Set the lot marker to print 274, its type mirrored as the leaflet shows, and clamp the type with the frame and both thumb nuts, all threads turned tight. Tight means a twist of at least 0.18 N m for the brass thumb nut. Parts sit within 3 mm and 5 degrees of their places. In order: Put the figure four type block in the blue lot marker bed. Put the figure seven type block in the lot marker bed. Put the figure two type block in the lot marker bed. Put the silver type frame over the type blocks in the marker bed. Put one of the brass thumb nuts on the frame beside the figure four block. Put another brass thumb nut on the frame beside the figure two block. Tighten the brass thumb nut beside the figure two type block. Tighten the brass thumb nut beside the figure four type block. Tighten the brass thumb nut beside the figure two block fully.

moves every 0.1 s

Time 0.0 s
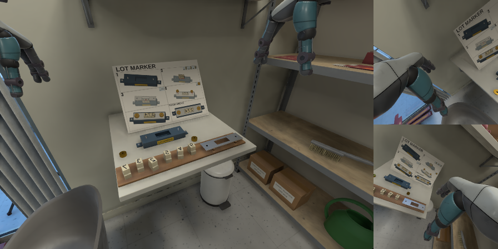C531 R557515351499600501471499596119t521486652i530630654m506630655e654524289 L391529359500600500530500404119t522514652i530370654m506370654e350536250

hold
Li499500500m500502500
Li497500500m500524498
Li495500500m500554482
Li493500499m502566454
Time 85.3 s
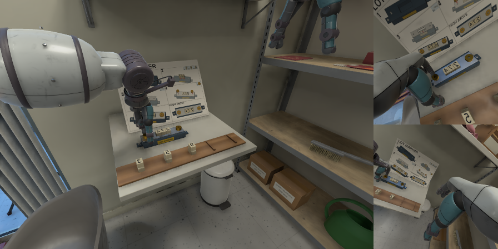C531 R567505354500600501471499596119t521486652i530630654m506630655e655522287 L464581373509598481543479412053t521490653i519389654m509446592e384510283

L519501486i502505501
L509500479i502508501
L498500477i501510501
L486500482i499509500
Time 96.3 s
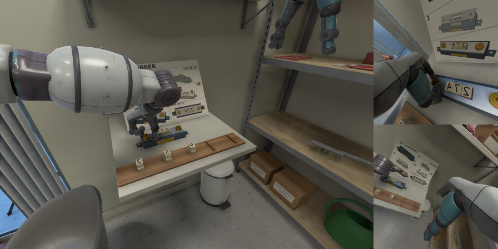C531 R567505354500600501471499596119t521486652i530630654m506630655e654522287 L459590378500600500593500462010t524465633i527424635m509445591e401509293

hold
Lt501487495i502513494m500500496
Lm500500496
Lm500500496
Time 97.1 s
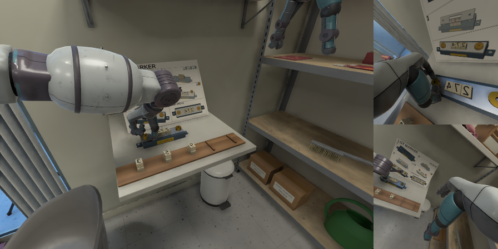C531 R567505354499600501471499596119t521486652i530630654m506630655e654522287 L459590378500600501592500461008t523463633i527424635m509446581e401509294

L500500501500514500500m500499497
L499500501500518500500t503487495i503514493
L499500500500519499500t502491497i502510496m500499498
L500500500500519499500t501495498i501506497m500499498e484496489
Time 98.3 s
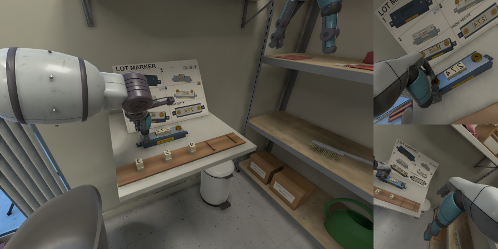C531 R567504353499600501471499596119t521486652i530630654m506630655e654522287 L458589379500600500542500409009t524464633i526424635m509444578e383509282

L500500500500519499500t501489496i502512494e486502489
L501500500501518500500
L501500500501518500500t502488495i503514493
L501500500500519499500t502487495i503515493
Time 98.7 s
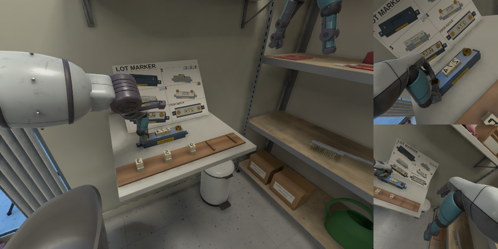C531 R567505354499600501471499596119t521486652i530630654m506630655e654522287 L458589379499600501517501402009t524463633i526424635m509444578e377510278

L501500500500519499500
L501500500500519499500e491505493
L501500500500519500500
L501500500500519500500
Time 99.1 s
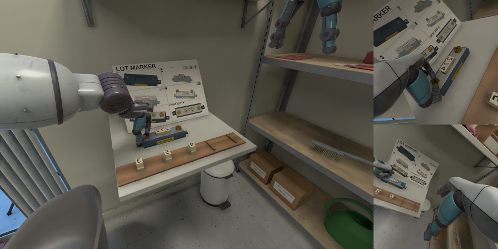C531 R567504353499600501471499596119t521486652i530630654m506630655e654522287 L458589380499600500488500401009t525463633i527424635m509444578e373513275

L502500500500519499500
L502501500500519499500e494506496
L502500500500517499500
L502500500500511500500
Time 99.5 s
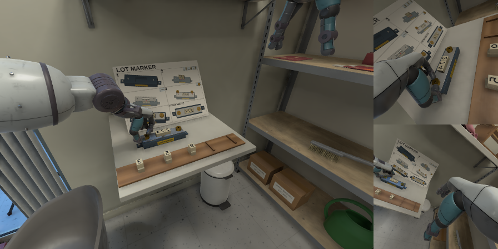C531 R567506354500600501471499596119t521486652i530630654m506630655e655522287 L458590380500600501464501407009t525463633i527424636m509444578e371516273

hold
hold
hold
L500500500
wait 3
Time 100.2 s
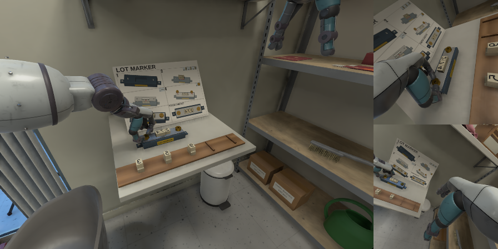C531 R567506354499600501471499596119t521486652i530630654m506630655e655522287 L458590380500600501463501407009t525463633i527424636m509444578e370517273

L500500500
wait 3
Lt500491496i502511494
Lt500497499i501504499
Lt500501500i500499500
hold
Lt500501500
Li500499500
Lt500504500i500497500
Lt499507501i499492499m500501505
Lt499506500m500501507
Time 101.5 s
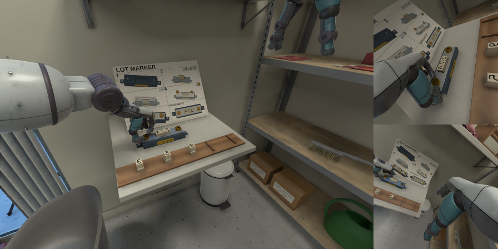C531 R567506354499600501471499596119t521486652i530630654m506630655e655522287 L458590380500600501463501407017t526469633i526419636m509444579e370517273

Lt499501500i499496500m500500507
Lt499497499m500500508
Lt499497500i500501500m500500507
Lm500501506
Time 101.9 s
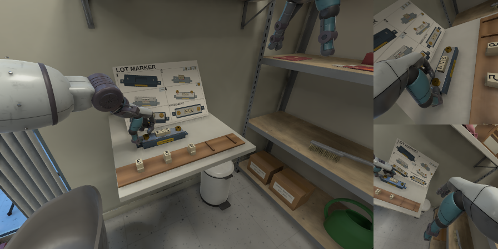C531 R567506354499600501471499596119t521486652i530630654m506630655e655522287 L458590380500600501463501407019t524469633i525415636m509445590e370517273

hold
hold
L501498499500485500500e501504503
L501497497499470500500
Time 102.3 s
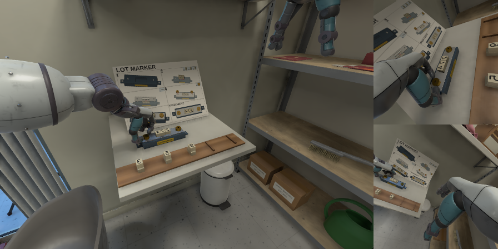C531 R567506354500600501471499596119t521486652i530630654m506630655e655522287 L458590380500600500468500405018t524469633i526415635m509446593e370518274

L501497497500461500500
L501498498500459501500
L500499499500458501500
L500500499500459501500e528491522
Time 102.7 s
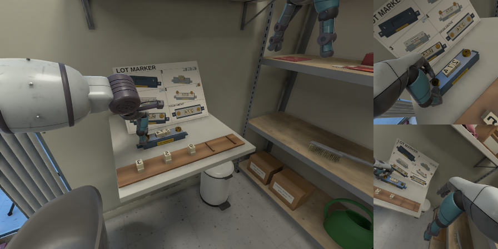C531 R567506354500600501471499596119t521486652i530630654m506630655e655523287 L458590380501600500516499401018t524469633i526415635m509446593e376516279

L500502499501472502500
L501503500
L499503500500497502500
hold
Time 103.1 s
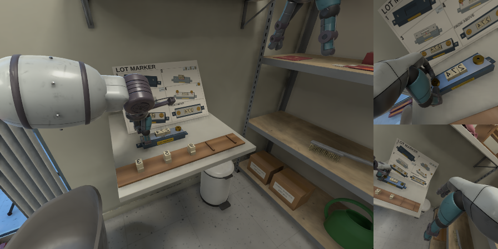C531 R567506354499600501471499596119t521486652i530630654m506630655e654522287 L458590379500600501546501411018t524469633i526415635m509446593e382514283

hold
hold
Li500501500
Lt500496500i500505500
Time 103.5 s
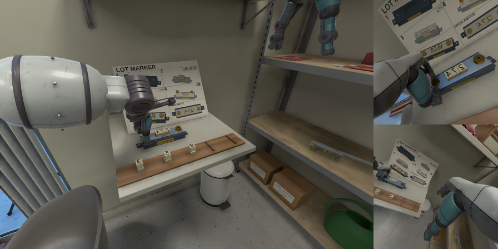C531 R567506354499600501471499596119t521486652i530630654m506630655e655522287 L458590379500600501547501412017t524468634i526415635m509446593e382514283

hold
Lt500496500i500505500
Li501505500
Lt500503500i501505500
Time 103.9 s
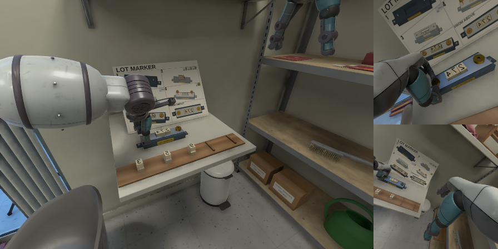C531 R567506354499600501471499596119t521486652i530630654m506630655e655522287 L458590379500600500547501412011t524465634i526421635m509446593e382514283

Lt500502500i500501500
Lt501496498i501504498m500500499
Lt501489496i501509495m500500496
Lt501485494i502513493
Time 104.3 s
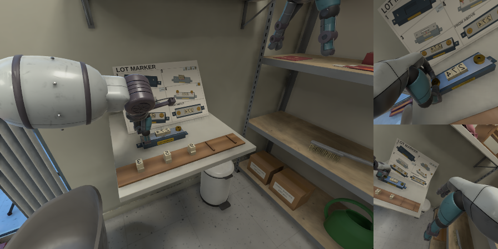C531 R567506354500600501471499596119t521486652i530630654m506630655e655522287 L458591379500600500547500412009t524464633i527424635m509446591e382514283

Lm500500496
Lt502486495i503514494m500500496
Lt502486495m500500496
Lm500500496
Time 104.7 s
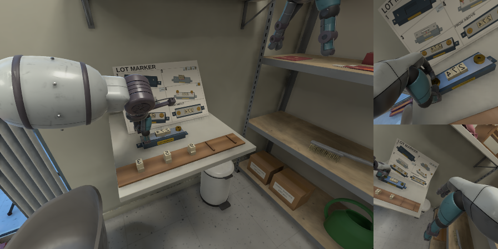C531 R567505354499600501471499596119t521486652i530630654m506630655e655522287 L458590379500600501547501412008t524463633i527424635m509446586e382514283

Lm500500496
hold
L501500501500504500500m500500496
L501500501500510500500
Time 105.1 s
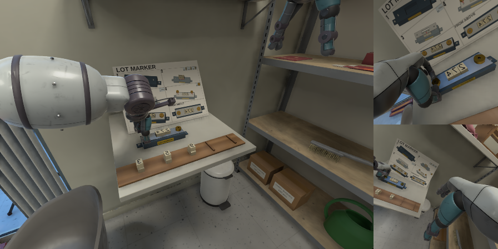C531 R567506354499600501471499596119t521486652i530630654m506630655e655522287 L458590379500600501546501411008t524463633i527424635m509446581e382514283

L501500501500516499500
L501500501500518499500i502515492m500499499e488501490
L502500501500519500500
L502500501500519500500
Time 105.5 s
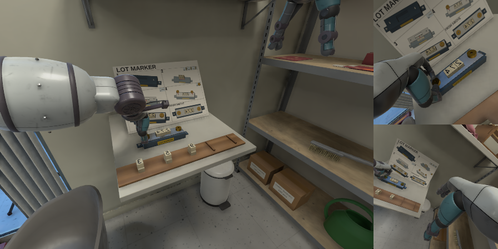C531 R567505354500600501471499596119t521486652i530630654m506630655e655522287 L458590379500600501528501404008t525463633i527424635m509445579e378515279

L502500501500518499500
L502500501500518499500
L503500500500519500500
L503500500500519500500e492505493
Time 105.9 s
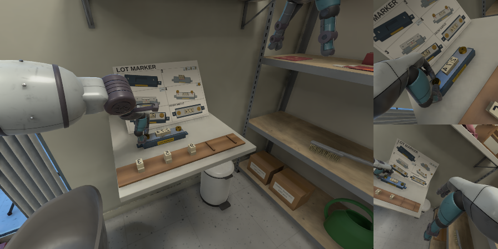C531 R567506354500600501471499596119t521486652i530630654m506630655e655522287 L458590380500600501500501400008t526463633i526424635m509445579e373518276

L503500500500519500500
L503500500500519499500
L503500500500516499500
L503500499500512499500e497503498
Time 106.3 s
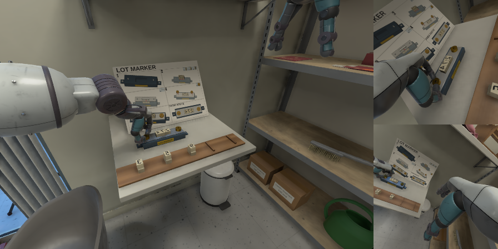C531 R567506354500600501471499596119t521486652i530630654m506630655e655522287 L458591380500600500477500403008t526462633i526424635m509445579e370520274

L504500499500509500500
L504500499500507500500
L504500499500507500500
L502500499500507500500
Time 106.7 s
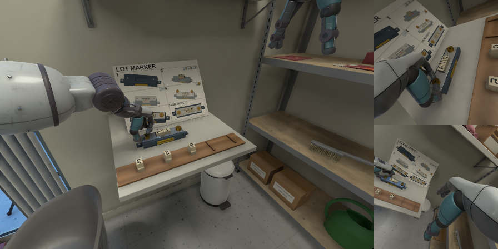C531 R567505354500600501471499596119t521486652i530630654m506630655e655522287 L458590380500600500467500406007t526462633i526424635m509445579e370520273

L502500499500506500500
hold
Lt498488495
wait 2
L500500500500500500500
hold
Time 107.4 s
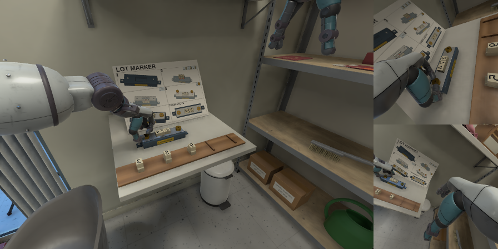C531 R567505354500600501471499596119t521486652i530630654m506630655e655522287 L458590380500600500463500407007t526462633i526424635m509445579e369521273

hold
hold
L500500500500500500500
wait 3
Lt498491496i502512494
Lt499497499i501504498
Lt500501500i500499500
hold
Lt500501500i500499500
Lt500501500
Lt500503500i500498500
Lt499507501i499492499m500501504
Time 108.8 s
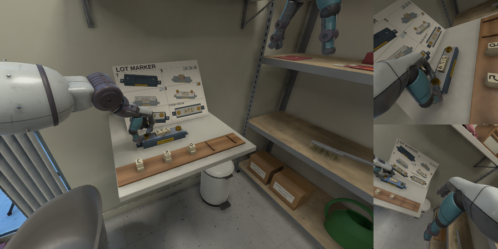C531 R567505354499600501471499596119t521486652i530630654m506630655e654522287 L458590380500600500463500407011t527465633i526422636m509445579e369521273

Lt498506500m500501508
Lt498502500i499496500m500502509
L500499500t499498499m500500508
L501492499500501500500t499498500m500499506
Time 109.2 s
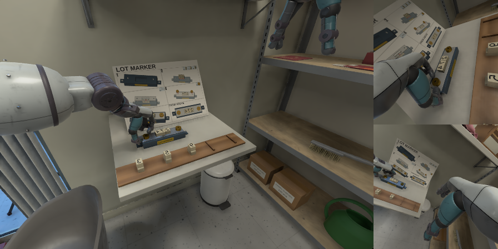C531 R567505354499600501471499596119t521486652i530630654m506630655e654522287 L458590380500600500463500407018t525470633i525415635m509447589e369521273

L503484499500499500500
L509480502500490500500m500500502
L516483506500479500500e518478512
L523489510500470501500e530477522
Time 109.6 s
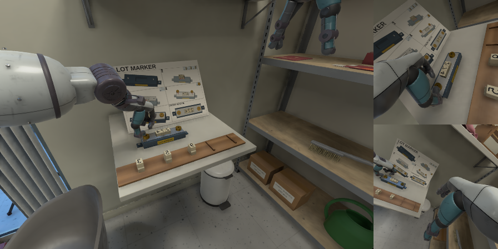C531 R567505354500600501471499596119t521486652i530630654m506630655e655522287 L460584381501600500471500404018t524469633i525415636m509446592e372516275

L526495512500464501500e538480528
L527501512500462501500e545484532
L527500512500462501500e550486533
L527500511500462501500e555490534
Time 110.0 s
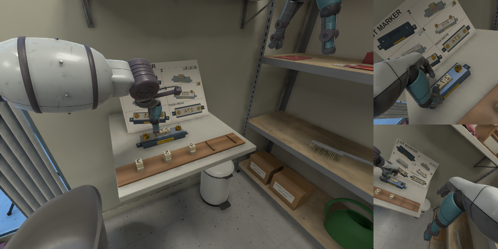C531 R567505354500600501471499596119t521486652i530630654m506630655e654522287 L470582385501600500519500402018t524468633i525415636m509446592e389509286

L527499512500462501500e559490532
L527500512500462502500
L527501512500462502500
L527501511500464502500
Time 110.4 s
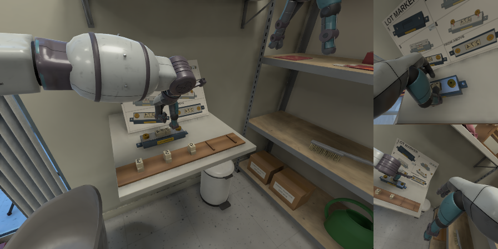C531 R567505354500600501471499596119t521486652i530630654m506630655e654522287 L482581390502600500571499429018t524468633i525415636m509446592e412508298

L524501510500466502500e561507522
L519503508500474502500e549506515
L513505505500483501500
L506505502500491501500
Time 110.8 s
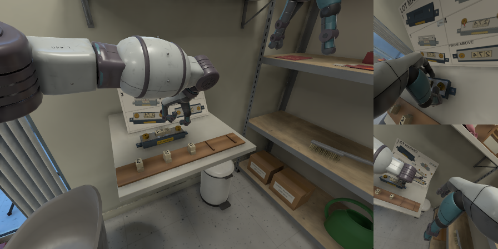C531 R567505354500600501471499596119t521486652i530630654m506630655e654522287 L489583393501600500591499459018t524468633i525415636m509446592e430511305

hold
hold
hold
hold
